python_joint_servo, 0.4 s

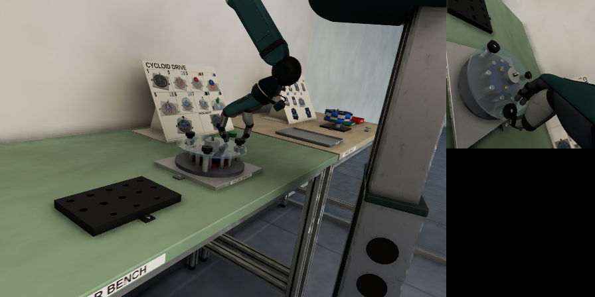R joints 1 88 132 -80 -24, 318 -6 87, 8 -25 -97, 95 30 0, 32, tips 10 21 124, 23 68 125, 6 69 125. Torso joints 980. Base. Camera 16 809 297, 36 -89 -27, -91 -41 12
arm.servo_j([0.025, 1.542, 2.305, -1.394, -0.424])
arm.gripper.move(0.032)
arm.move_thumb(0.010, 0.021, 0.124)
arm.move_index(0.023, 0.068, 0.125)
arm.move_middle(0.006, 0.069, 0.125)
torso.move(0.980)
base.move(0.000, 0.000, 0.000)

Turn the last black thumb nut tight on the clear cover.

arm.servo_j([-0.092, 1.592, 2.335, -1.473, -0.423])
arm.gripper.move(0.028)
arm.move_thumb(0.018, 0.027, 0.124)
arm.move_index(0.024, 0.069, 0.125)
arm.move_middle(0.006, 0.069, 0.124)
